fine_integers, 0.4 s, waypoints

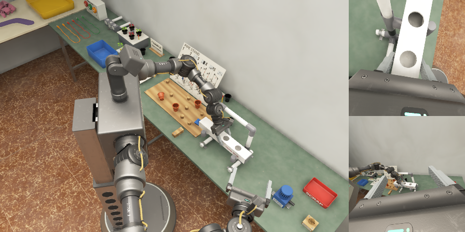R 478 -429 1411, 51 85 -11, 85 -52 -7, 110. L 588 66 926, 29 -45 -85, -85 -53 0, 63. Base. Camera 149 -856 2294, 10 64 -76, 99 -15 0
47819,-42935,141088,-17072,-8934,-14776,11000,58821,6583,92639,24434,-13475,7048,6332,0,0,0

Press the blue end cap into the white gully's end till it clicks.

47853,-42935,141080,-17073,-8934,-14774,11000,58672,6652,93780,24413,-13445,7031,7385,0,1,3
